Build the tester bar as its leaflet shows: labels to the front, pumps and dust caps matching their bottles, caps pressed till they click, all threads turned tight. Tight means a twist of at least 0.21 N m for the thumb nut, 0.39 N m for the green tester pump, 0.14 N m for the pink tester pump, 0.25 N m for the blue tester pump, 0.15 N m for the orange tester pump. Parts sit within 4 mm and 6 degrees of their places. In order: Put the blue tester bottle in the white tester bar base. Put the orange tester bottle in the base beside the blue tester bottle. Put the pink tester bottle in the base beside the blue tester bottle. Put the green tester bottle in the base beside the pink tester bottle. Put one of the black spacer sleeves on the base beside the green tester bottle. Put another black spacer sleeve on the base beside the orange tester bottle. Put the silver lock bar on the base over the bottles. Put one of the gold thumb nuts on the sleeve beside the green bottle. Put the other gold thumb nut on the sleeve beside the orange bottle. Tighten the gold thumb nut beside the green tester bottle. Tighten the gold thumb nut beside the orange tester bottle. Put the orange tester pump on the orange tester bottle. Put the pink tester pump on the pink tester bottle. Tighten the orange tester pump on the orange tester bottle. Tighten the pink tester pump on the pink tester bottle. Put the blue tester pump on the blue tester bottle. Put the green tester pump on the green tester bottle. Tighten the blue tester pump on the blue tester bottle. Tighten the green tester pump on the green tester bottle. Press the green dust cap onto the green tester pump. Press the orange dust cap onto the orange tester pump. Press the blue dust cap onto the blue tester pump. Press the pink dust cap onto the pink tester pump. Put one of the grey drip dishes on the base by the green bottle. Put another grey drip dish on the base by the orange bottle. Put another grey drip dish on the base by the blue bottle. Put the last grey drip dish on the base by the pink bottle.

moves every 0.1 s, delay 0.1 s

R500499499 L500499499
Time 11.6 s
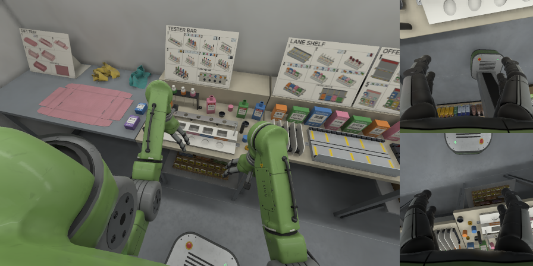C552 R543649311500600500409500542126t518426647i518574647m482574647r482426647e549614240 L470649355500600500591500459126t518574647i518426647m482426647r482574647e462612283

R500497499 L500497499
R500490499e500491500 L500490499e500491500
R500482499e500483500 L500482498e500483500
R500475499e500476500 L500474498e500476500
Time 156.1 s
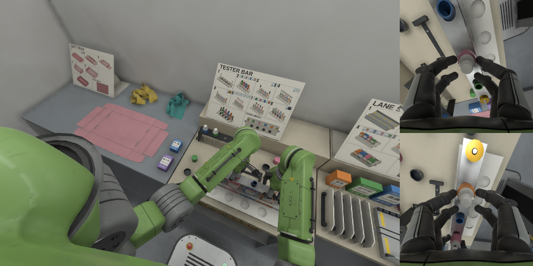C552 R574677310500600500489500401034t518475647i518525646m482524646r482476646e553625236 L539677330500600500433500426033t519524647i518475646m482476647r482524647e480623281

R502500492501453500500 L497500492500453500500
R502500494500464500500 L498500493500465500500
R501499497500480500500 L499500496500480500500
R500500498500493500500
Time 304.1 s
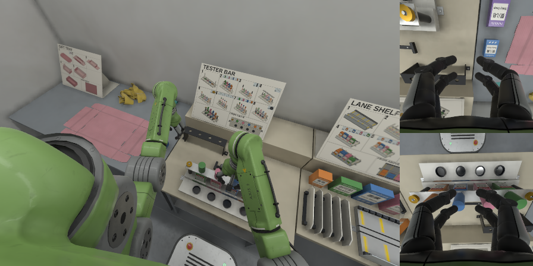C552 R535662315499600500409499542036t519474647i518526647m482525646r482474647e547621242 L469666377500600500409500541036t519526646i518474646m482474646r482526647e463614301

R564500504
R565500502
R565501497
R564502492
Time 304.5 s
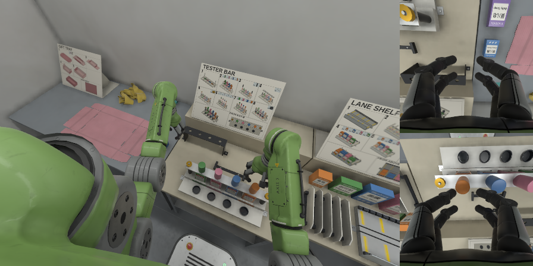C552 R562662316499600500409499542036t519474647i518526647m482525646r482474647e552620242 L469666377500600500409500541036t519526646i518474646m482474646r482526647e463614301

R563503485
R562503479
R561504476
R560505476
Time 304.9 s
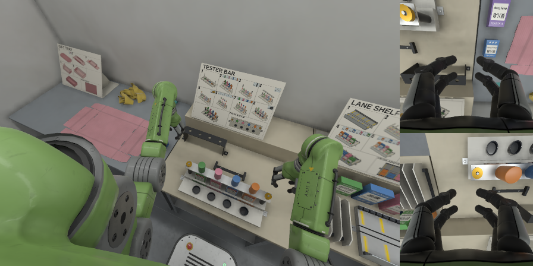C552 R587663310499600500409499542036t519474647i518526647m482525646r482474647e557619241 L469666377500600500409500541036t519526646i518474646m482474646r482526647e463614301

R558505477
R554504478
R542503482
R529502487500500499500
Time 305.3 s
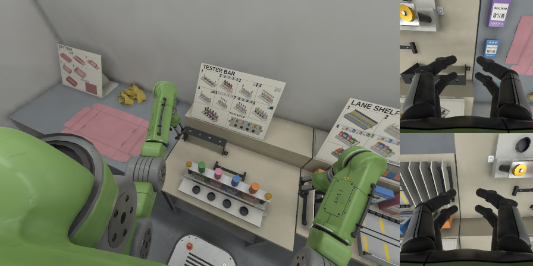C552 R610665301499600500409499542036t519474647i518526647m482525646r482474647e563619241 L469666377500600500409500541036t519526646i518474646m482474646r482526647e463614301

R515501493
R505499497
hold
hold
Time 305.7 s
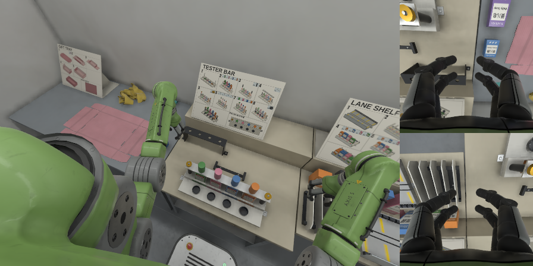C552 R616666298499600500409499542036t519474647i518526647m482525646r482474647e566618242 L469666377500600500409500541036t519526646i518474646m482474646r482526647e463614301

hold
hold
R500500499
hold
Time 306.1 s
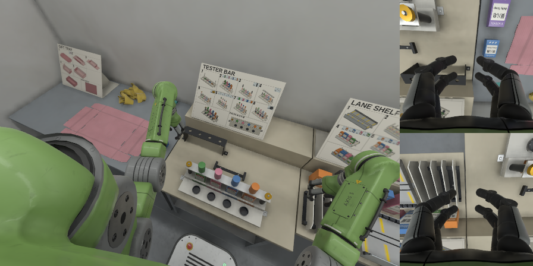C552 R616666298500600500409500542036t519474647i518526647m482525646r482474647e566619241 L469666377500600500409500541036t519526646i518474646m482474646r482526647e463614301

R499500499
hold
hold
hold
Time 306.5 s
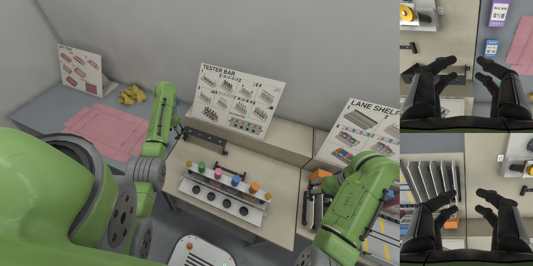C552 R615666298500600500409500542036t519474647i518526647m482525646r482474647e566619241 L469666377500600500409500541036t519526646i518474646m482474646r482526647e463614301

done
